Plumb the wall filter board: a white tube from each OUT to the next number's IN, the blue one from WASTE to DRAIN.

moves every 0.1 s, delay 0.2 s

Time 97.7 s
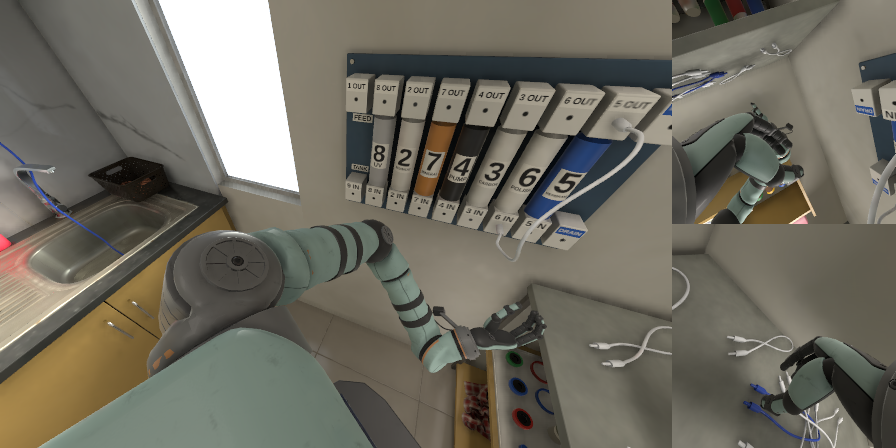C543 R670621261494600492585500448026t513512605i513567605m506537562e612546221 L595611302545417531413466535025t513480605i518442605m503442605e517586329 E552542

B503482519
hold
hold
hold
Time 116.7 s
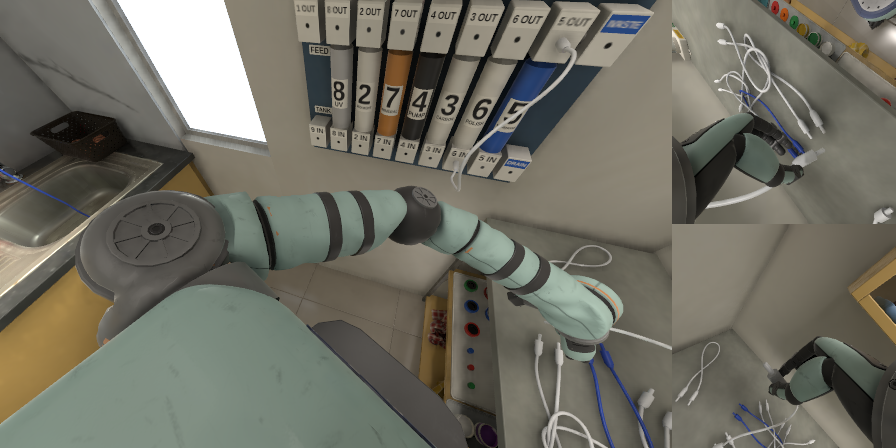C553 R640538297501600507598501480001t512530604i514550606m506538553e603493224 L621629276563563546484453587025t513480605i518442605m503442605e528567304 E540552

hold
hold
hold
hold
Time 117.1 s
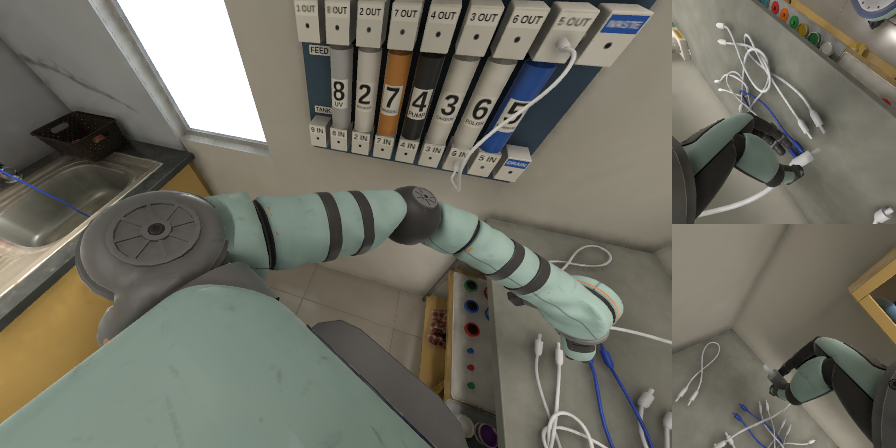C553 R640538297501600507598501480001t511530604i514550606m506538553e603493224 L621629276563563546484453587025t513480605i518442605m503442605e528567304 E540552

hold
Rt506526488
hold
hold
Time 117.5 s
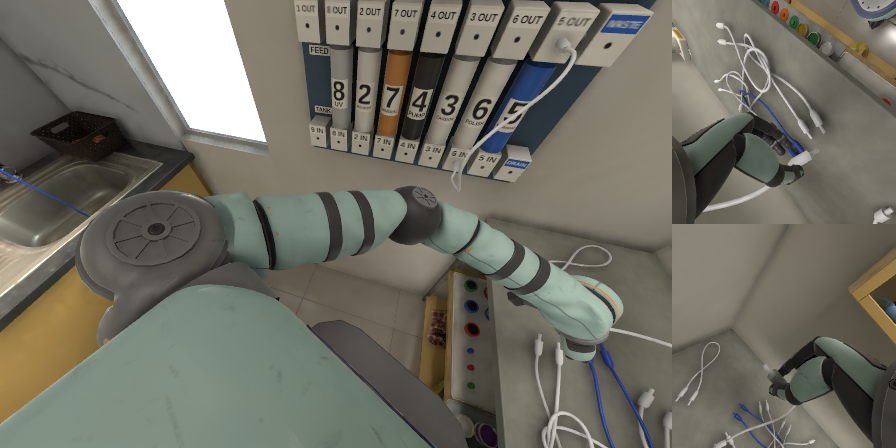C553 R640538297501600507598501480001t511530604i514550606m506538553e603493224 L621629276563563546484453587025t513480605i518442605m503442605e528567304 E540552

hold
hold
hold
L499493496500496508500
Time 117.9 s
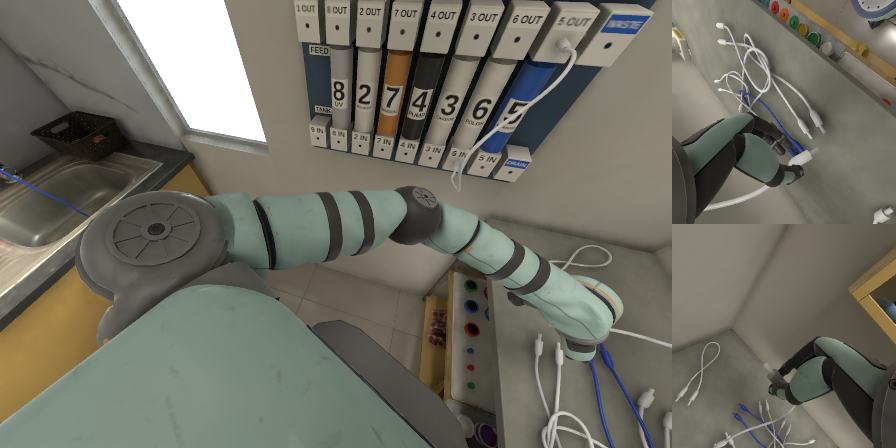C553 R640538297501600507598501480001t512529604i514550606m506538553e603493224 L621629276563563546484453587025t513480605i518442605m503442605e528567304 E540552

L500489493500492515500
Rt506527487 L502492493500495511500
L502496496e506495486
Le502496496
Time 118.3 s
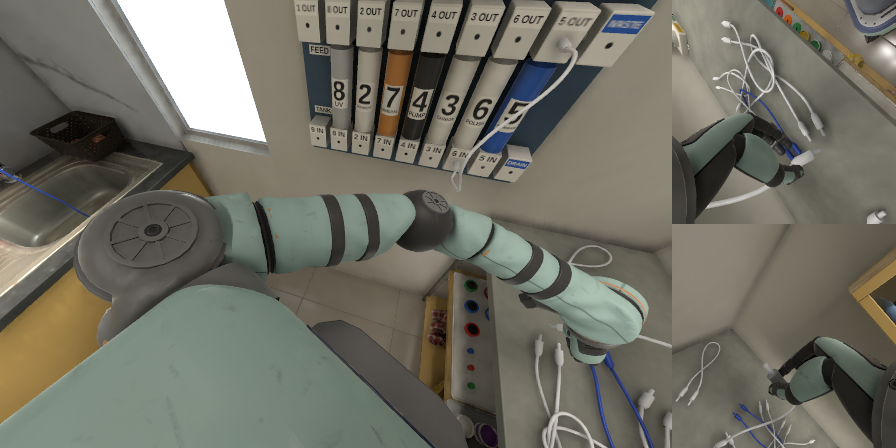C553 R640538297501600506598500480001t512529604i514550606m506538553e603493224 L621627274552570549485451586025t513480605i518442605m503442605e531565298 E540552

hold
hold
hold
hold
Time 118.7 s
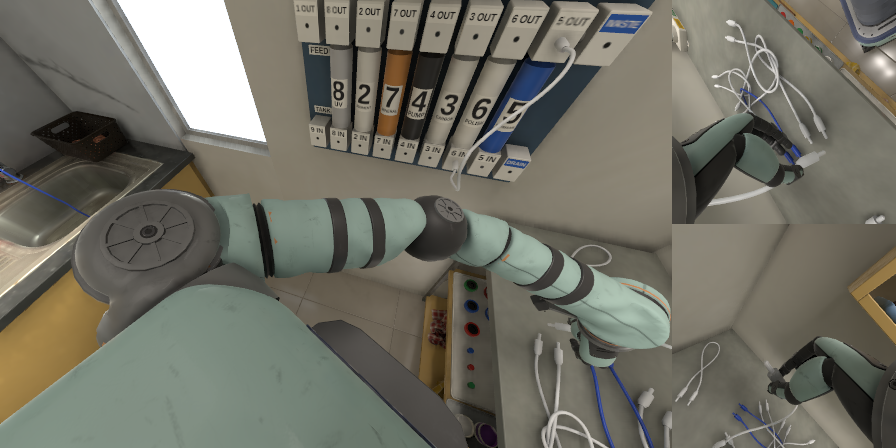C553 R639538297501600507598501480001t514530604i514550606m506538553e602493224 L622626274549571549485451586025t513480605i518442605m503442605e532563295 E540552

hold
hold
hold
hold
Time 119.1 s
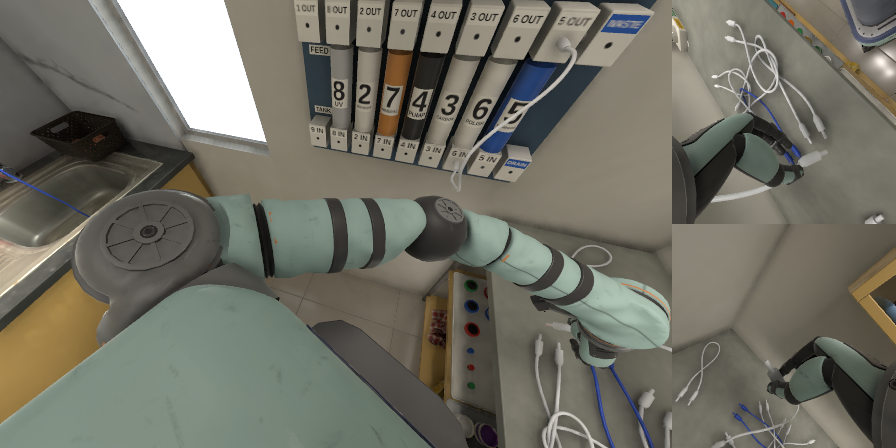C553 R640538297501600507598501480001t514530604i514550606m506538553e603493224 L622626274550571549485451586025t513480605i518442605m503442605e533563295 E540552

hold
hold
hold
Rt503526488i505474487
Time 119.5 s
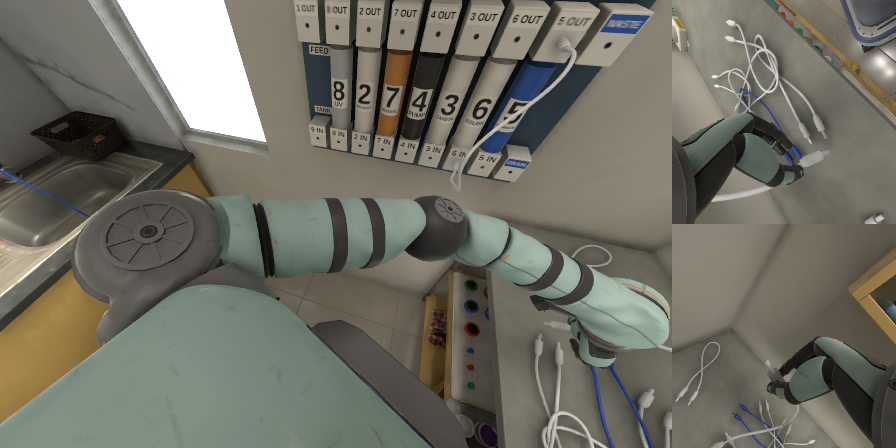C553 R640538297501600507598501480001t515530604i514550606m506538553e602493224 L622626274550571549485451586025t513480605i518442605m503442605e533563295 E540552

hold
hold
hold
hold
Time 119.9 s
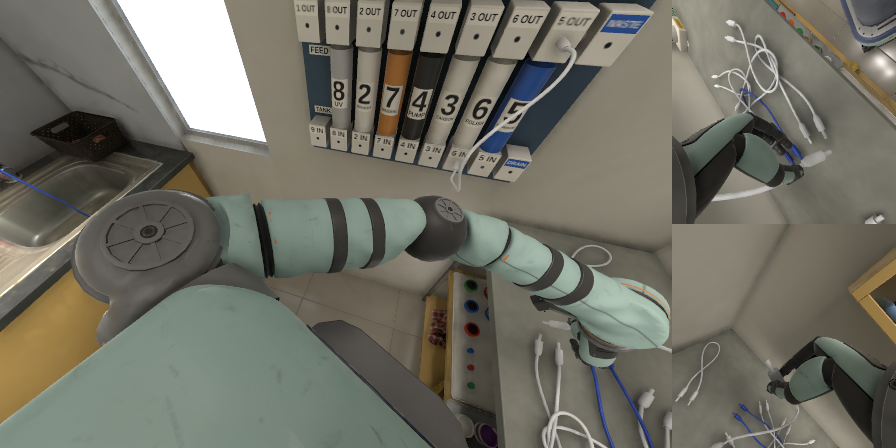C553 R640538297501600507598501480001t515530604i513550606m506538553e602493224 L622626274550571549485451586025t513480605i518442605m503442605e533563295 E540552

hold
hold
hold
hold
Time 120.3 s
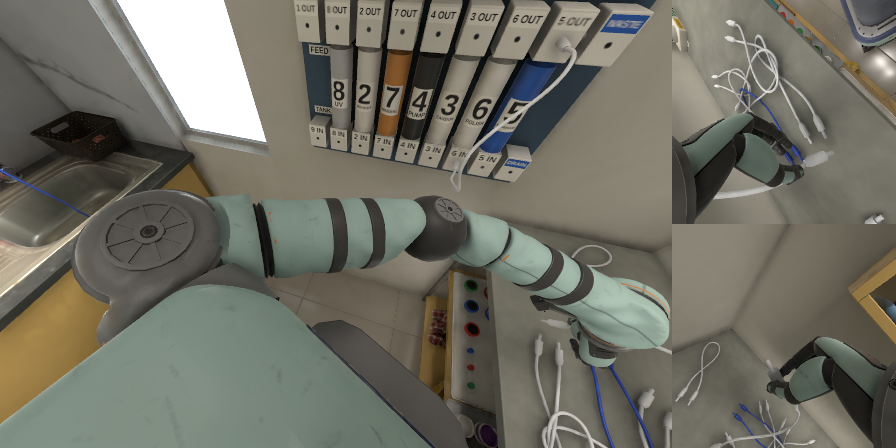C553 R640538297501600507598501480001t515530604i513550606m506538553e602493224 L622626274550571549485451586025t513480605i518442605m503442605e533563295 E540552

hold
hold
Rt501526487
hold
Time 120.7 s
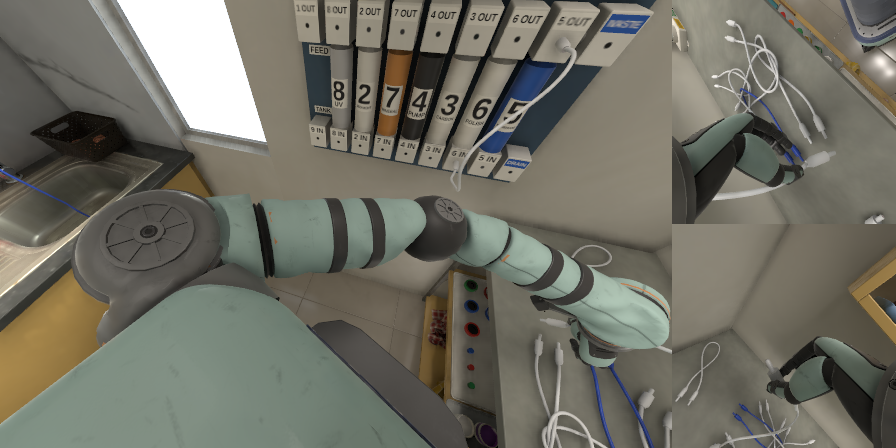C553 R640538297501600507598501480001t515530604i513550606m506538553e602493224 L622626274550571549485451586025t513480605i518442605m503442605e533563295 E540552

hold
hold
hold
hold
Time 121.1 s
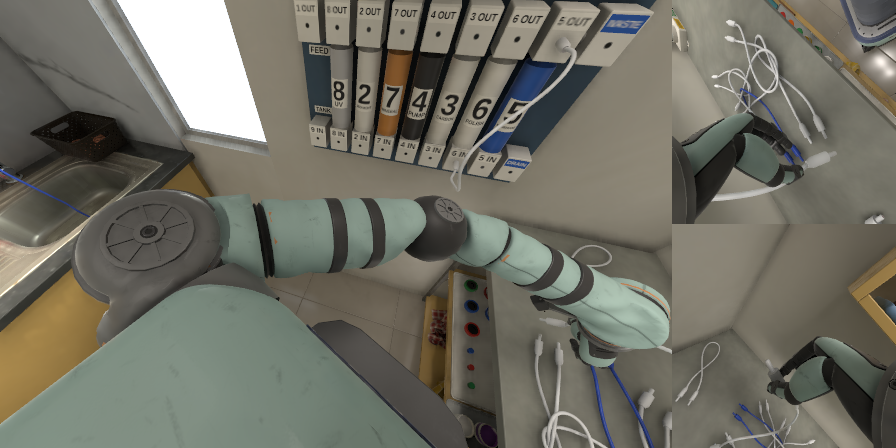C553 R640538297501600507598501480001t514530604i513550606m506538553e602493224 L622626274550571549485451586025t513480605i518442605m503442605e533563295 E540552

hold
hold
hold
hold
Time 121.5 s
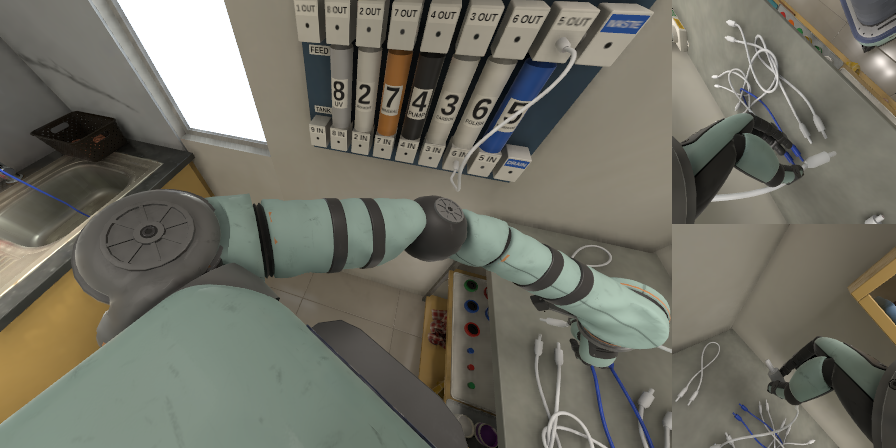C553 R640538297501600507598501480001t514530604i513550606m506538553e602493224 L622626274550571549485451586025t513480605i518442605m503442605e533563295 E540552

L498501503501501496500
Rt501525488 L499504506501503492500
L500505507501504491500
L501505507501503493500
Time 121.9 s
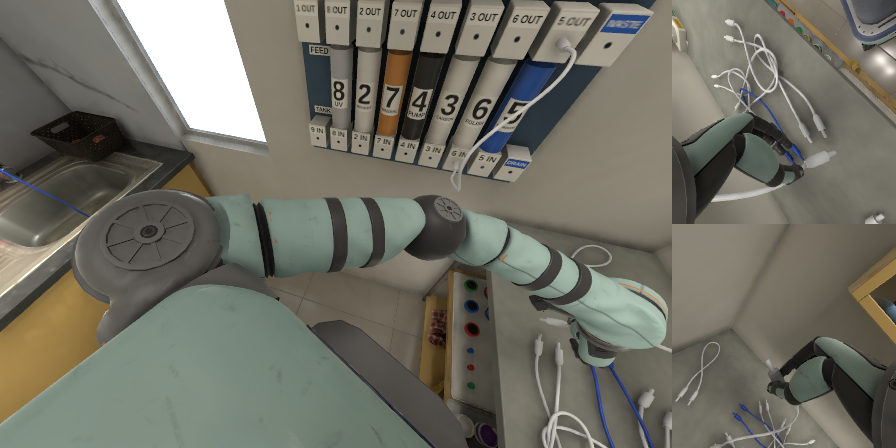C553 R640538297501600507598501480001t514530604i513550606m506538553e602493224 L622627274552570550485450586025t513480605i518442605m503442605e532563296 E540552

L502505506500502496500
L503505505
L502503502
hold
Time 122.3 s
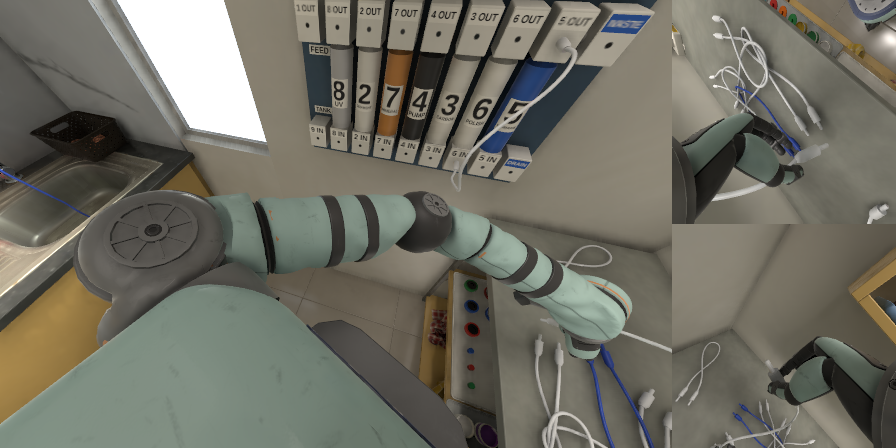C553 R640538297501600507598500480001t514530604i513550606m506538553e603493224 L623630277561564548484451586025t513480605i518442605m503442605e530566299 E540552

hold
Lt500497500i500503500m500502500
Lt500495500i500505500m500505500
Lt500495500i500505500
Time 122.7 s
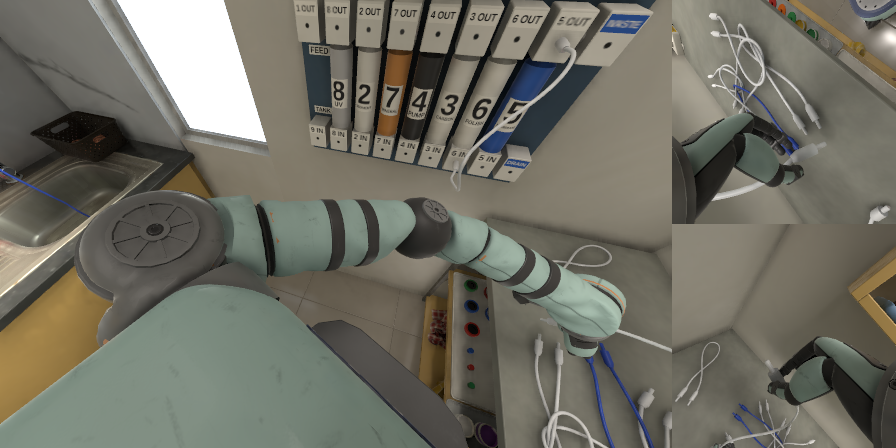C553 R640538297501600507598501480001t514530604i513550606m506538553e602493224 L624631278561564547484451586025t513480605i518442605m503442605e530567298 E540552

L498498500t500495500i500506500m500505500
Lt500496500i500506500m500505500
Lt500496500i500506500m500505500
Lt500495500i500506500m500505500
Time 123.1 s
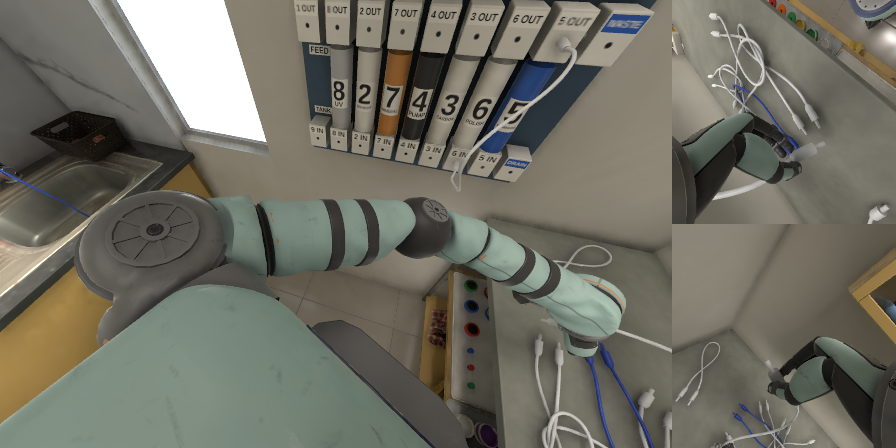C553 R640538297501600507598501480001t514530604i513550606m506538553e603493224 L624631278561564547484451586015t513475605i518447606m503447605e530567298 E540552

Lt499500500i500501500m500505500
Lm500505500
Lm500505500
Lt501494498i500505498m500500499
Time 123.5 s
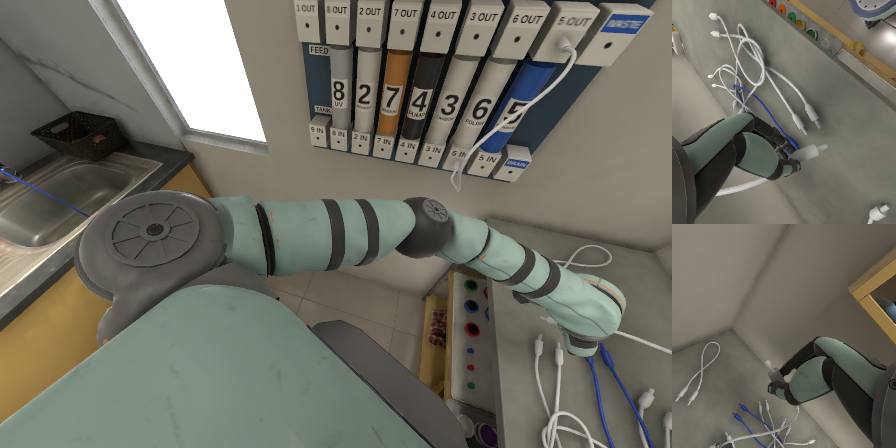C553 R640538297501600507598501480001t514530604i513550606m506538553e602493224 L624631278561564547484451586007t513472605i518452606m503453605e530567298 E540552

Lt501488497i499509497m501501499
Lt501489497
hold
hold
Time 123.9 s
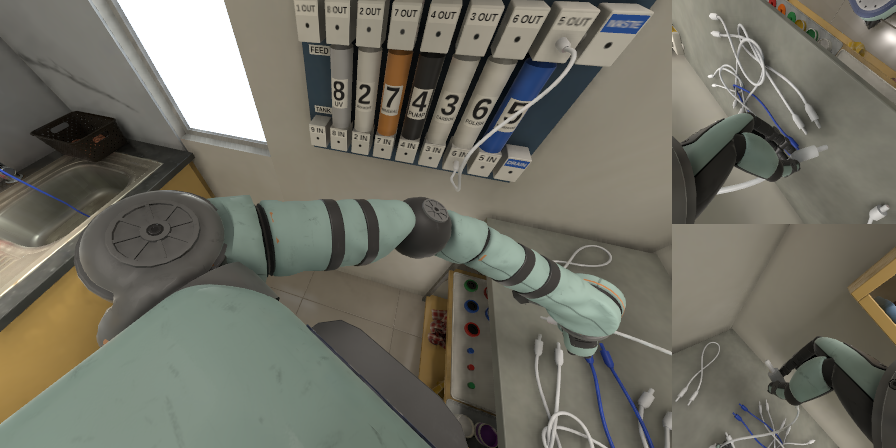C553 R640538297501600507598501480001t514530604i513550606m506538553e603493224 L624631278561564547484451586005t512471604i518452606m503456605e530567298 E540552

R495501502500502500500 L487479504501500501500t501490497
R491503504499505500500 L475461508501500502500i500508497
R488504506499506500500 L471455511500500503500t502488496i500510497m500502499
R488504506500506499500 L471455512500500503500t502486495i499511496
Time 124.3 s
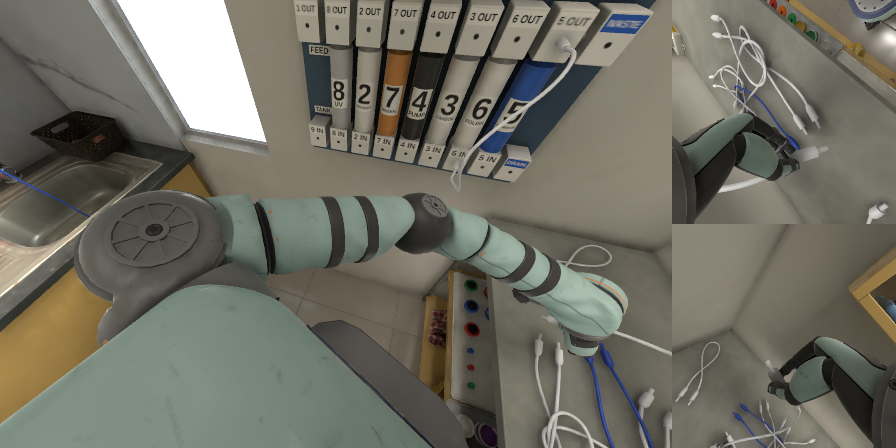C553 R639539297501600507598501479001t514530604i513550606m506538553e602493225 L622628279560564548484451586004t512471604i517453606m504455605e529565303 E540552

R490504504500506500500 L471455510501500504500t502484494i499512495m500503498
R491504503500506500500 L472455509501500504500t502483494i499513495m500504498
R491504503500506500500 L473455509501500503500t503482493e484463521
R490504504500505500500 L473455509501500503500
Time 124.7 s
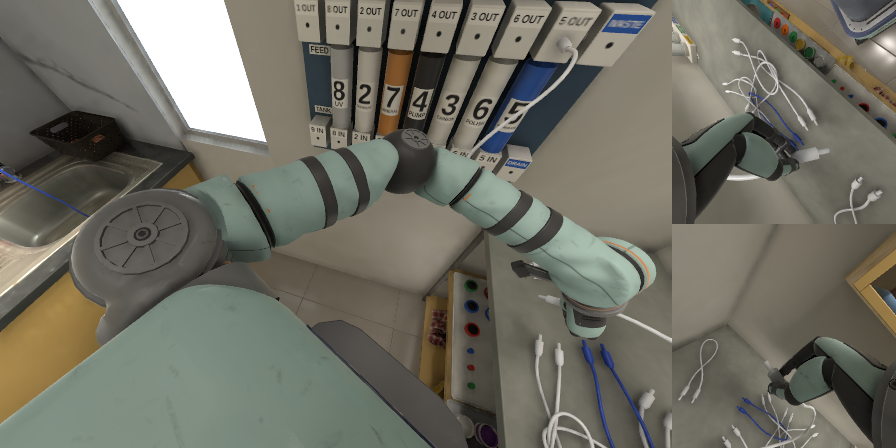C553 R635541299501600506595500470001t514530604i513550606m506538553e600493229 L610609283558566548486450585003t512470604i518454606m504456605e524550317 E540552

R489504505499505500500 L472455510500500504500
R489504505499506500500 L471455511500500504500
R489503505500506500500 L471454511501500504500
R489504505500506500500 L471453511501500504500
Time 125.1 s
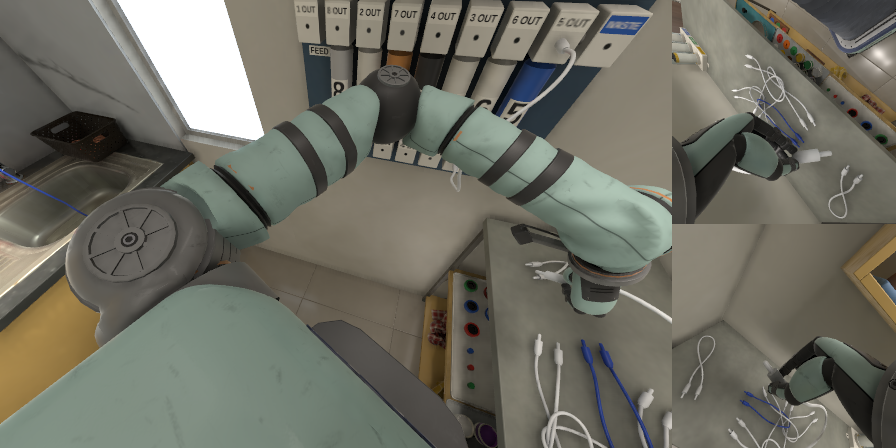C553 R631544301502600505592500462001t513530604i513550606m506538553e598494234 L599590287555568549489448585003t512470604i520454606m504455605e516535327 E540552

R490504504500506500500 L472453512502500503500
R491504504500506500500 L473455514503501503500
R491504504500505500500 L475457516505502502500
R491504504500505500500 L477458519506503501500
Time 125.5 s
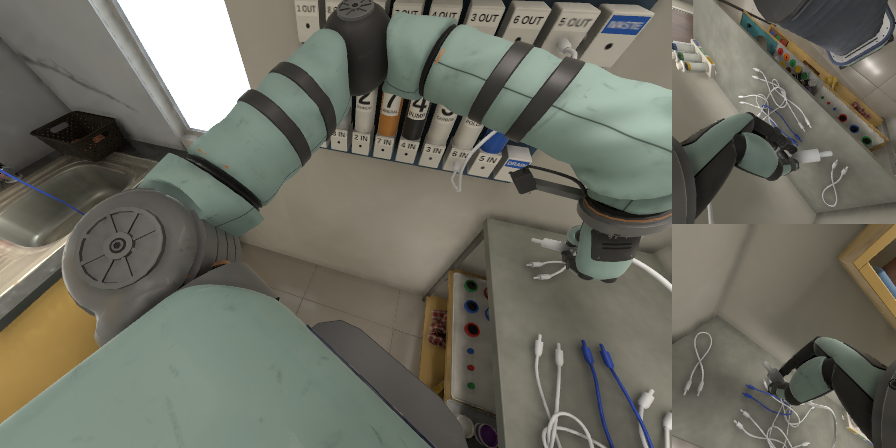C553 R628546304502600505588500453001t513530604i513550606m506538553e596496238 L587570292552569550491446584003t512470604i520454606m504455605e506520331 E540552

R490504504500506500500 L479461521508504501500
R490504504500506500500 L481464523510505500500
R490504504500506500500 L484467526511506499500
R491504504500506500500 L486469528512507498500
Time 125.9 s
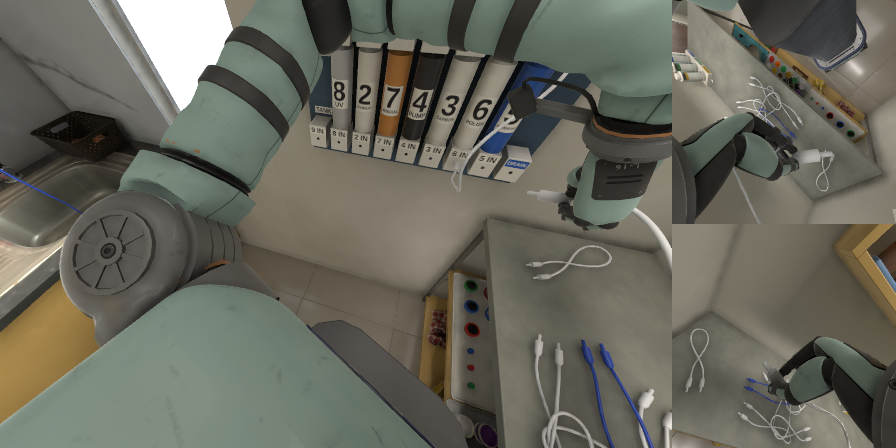C553 R624549306503600504584500446001t513530604i513550606m506538553e593497243 L577552300553565554496438579003t512470604i520455606m504454605e495510334 E540552

R491505504499505500500t501525488i505474486 L488472530514508497500
R491505504500505500500 L490475532516508497500
R491504504500506500500 L493477535518509496500
R491504504500506500500 L495479538519511495500
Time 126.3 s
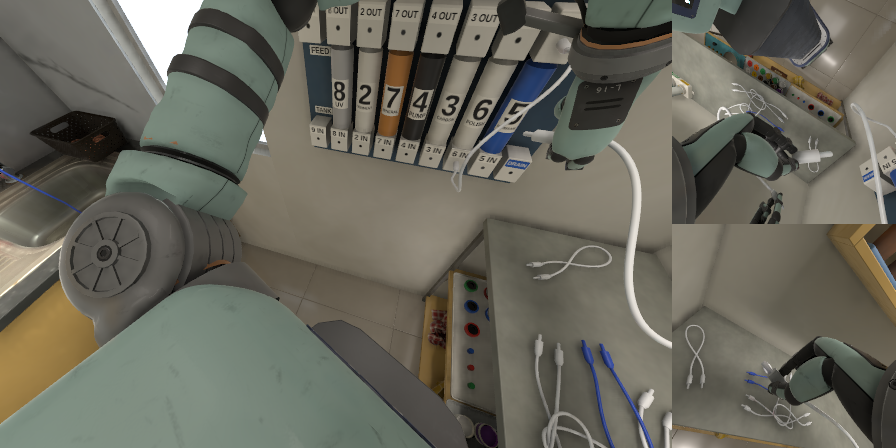C553 R620552308503600503578500438001t513529604i513550605m506538553e590500248 L571537315563551559503423564003t512470604i520455606m504454605e482506336 E540552

R491504503500505500500 L495479541520512494500
R491504503500505500500 L495479542521512494500
R491504504500506500500 L495478542521512494500e478514510
R491504503500505500500 L496479540520511494500e480515509
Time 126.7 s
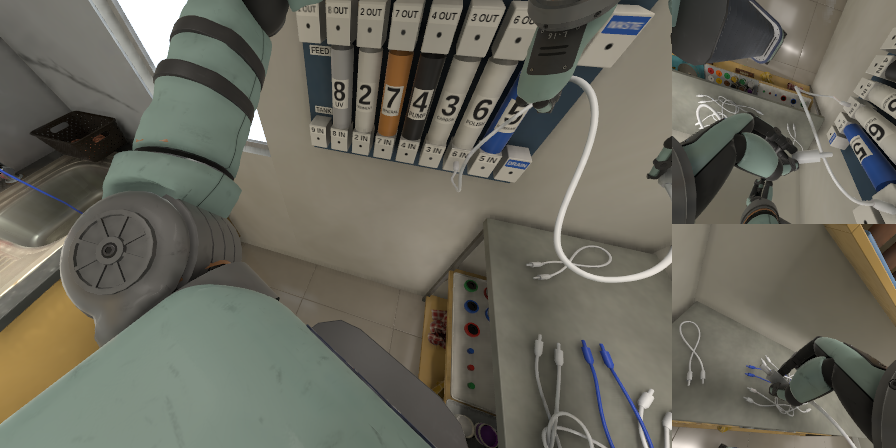C553 R617554310503600503573500432001t511529604i514549605m506538553e588502251 L569529331574531559506409541003t512470604i520455606m504454605e475509340 E540552

R494502501500503500500 L497487524513507496500e488511506
Rt504526488i504475487 L499495506
R501499497
hold
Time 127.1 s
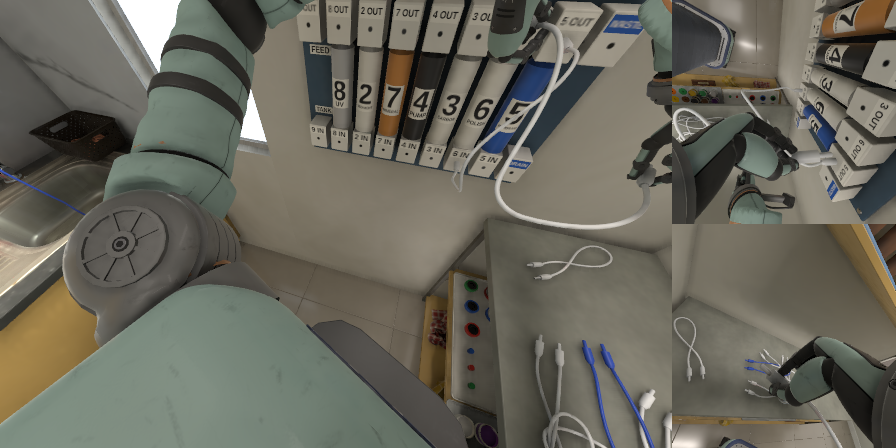C553 R613556312503600502568499427001t511529604i514549605m506538553e586504254 L568521347585510552503401515003t512470604i520455606m504454605e468515343 E540552

hold
hold
L500499498
L501499498
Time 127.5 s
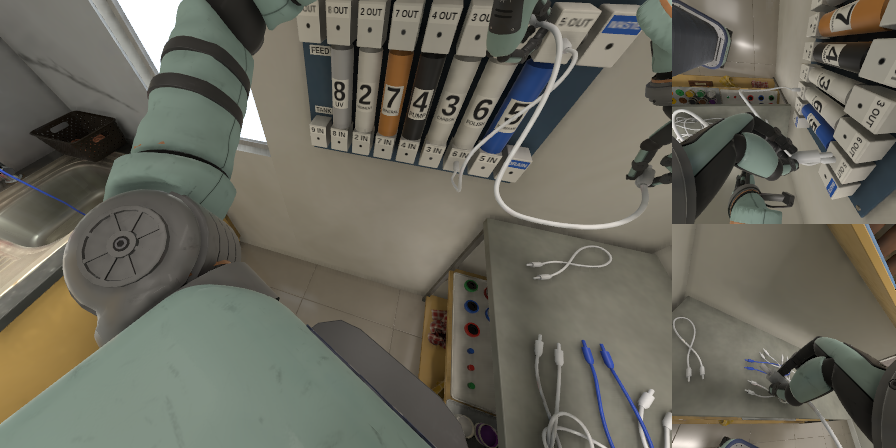C553 R613556312503600503568500426002t512529604i514549605m506538553e585504255 L568521347585510552503401514003t512470604i520455606m504454605e467515343 E540552

hold
hold
Rt505526488 L500498497
B499501499
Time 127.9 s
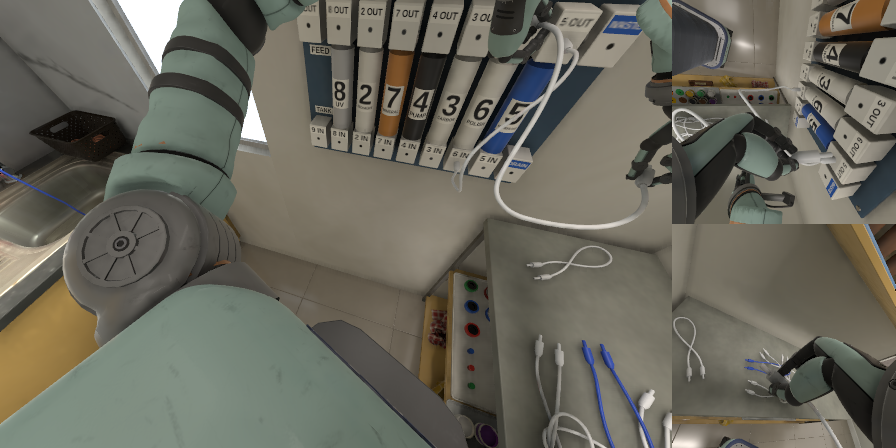C553 R613556312503600502568500427002t512529604i514549605m506538553e586504255 L568521347585510552503401514003t512470604i520455606m504454605e468515343 E540552

B495508493
B487520483
B480532472
B474541465
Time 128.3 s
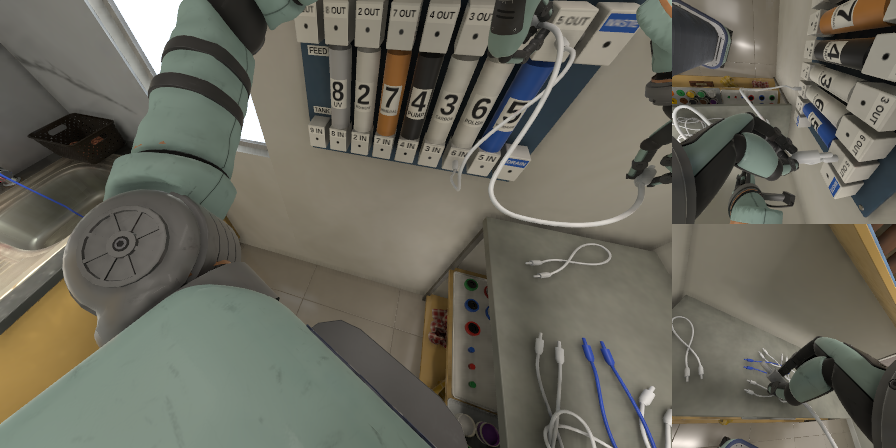C553 R613557312503600503568500427002t514529604i514549605m506538553e584504255 L568521346585510552503401514003t512470604i520455606m504454605e466515343 E540552

B471546461
B471547461
B475542465
B480533472
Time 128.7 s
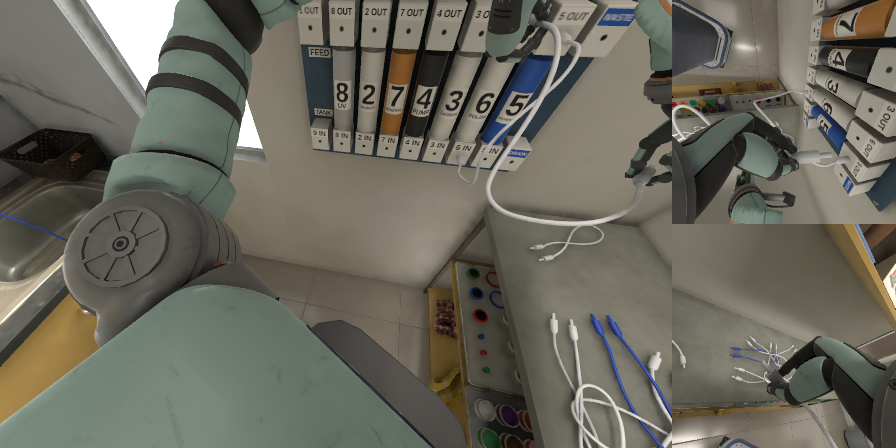C553 R613555312504600503568500427002t515529604i514549605m506538553e588504256 L568520346585509552502401514003t512470604i520455606m504454605e469515343 E540552

B486522481
B494509492
hold
hold
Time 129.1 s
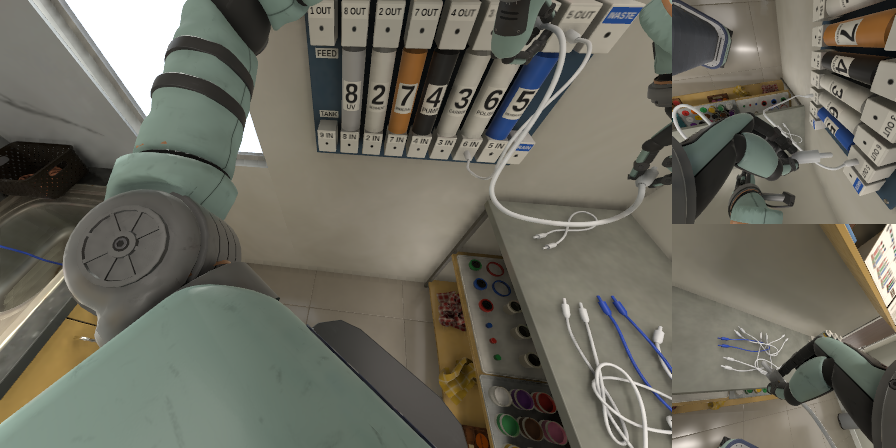C553 R615556312504600502568499426002t515529604i514549605m506538553e589505254 L570521346585510552502401515003t512470604i520455606m504454605e472515342 E540552

hold
hold
hold
hold
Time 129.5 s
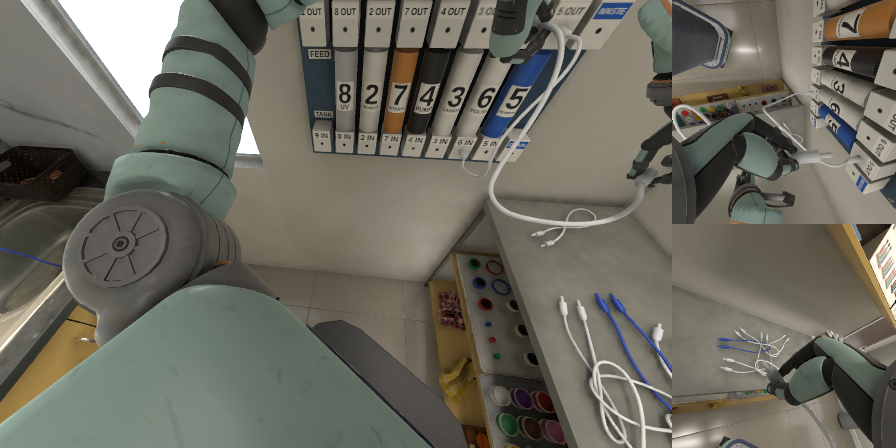C553 R613557312503600503568500427002t515529604i514549605m506538553e584504255 L568521347585510552503401514003t512470604i520455606m504454605e467515344 E540552

hold
hold
hold
hold
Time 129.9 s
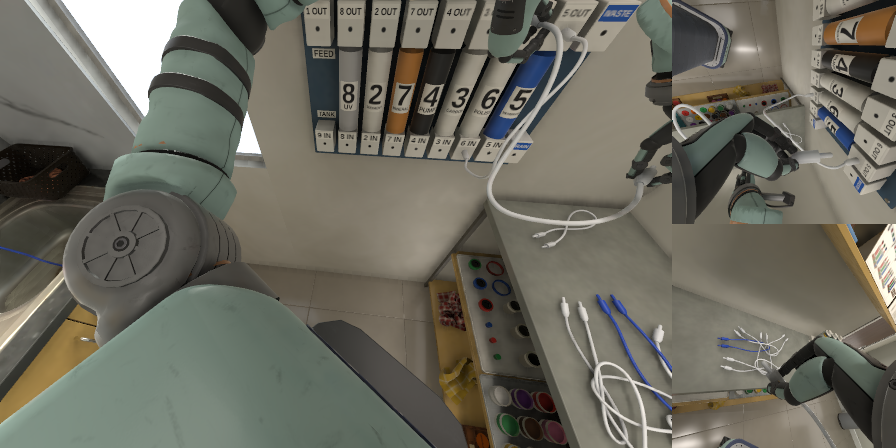C553 R614556312504600502568499427002t515529604i514549605m506538553e586504255 L568521347585510552502401515003t512470604i520455606m504454605e469515343 E540552

hold
Rt501527488i504475488 E500499
E500487
E500464
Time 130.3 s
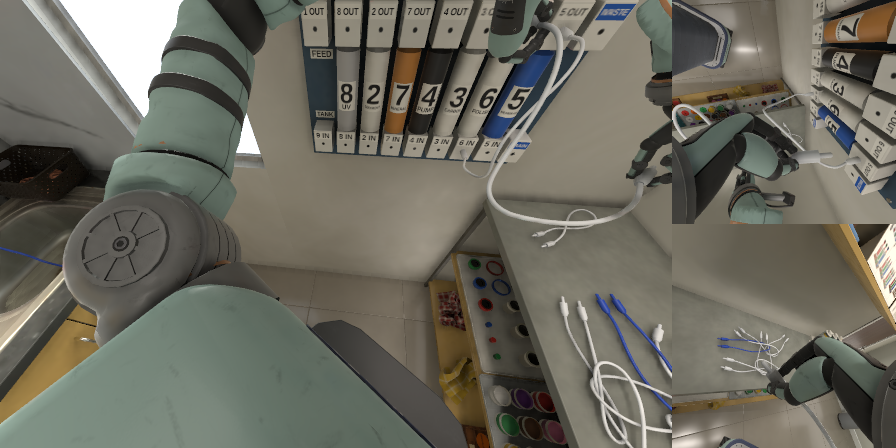C553 R613556312503600502568500427002t515529604i514549605m506538553e585504255 L568521346585510552503401514003t511470604i520455606m504454605e467515343 E540552

E500443
E500438
E500455
hold
